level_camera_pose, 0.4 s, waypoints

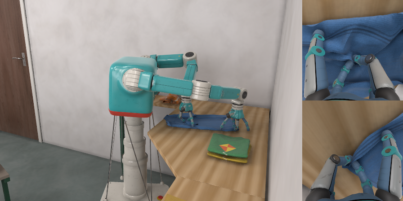R 479 553 1318, 0 100 4, 6 -4 100, 0, tips 0 -8 121, 79 0 120, 0 5 119, -75 0 122. L 213 551 1430, 1 100 -1, -91 0 -42, 0, tips 0 8 121, 79 0 120, 0 -6 119, -82 0 119. Base. Camera 564, 0 28 96, 100 0 0
R620638580500600504506496600000t500500500i500500500m500500500r500500500 L553638608501600499409500458000t500500500i500500500m500500500r500500500 B500500500

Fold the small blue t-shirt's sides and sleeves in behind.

R620636581500600504506496600000t500522484i496500502m500474477 L553634609500600500409500458000t500478483i499500501m500526478r498500498
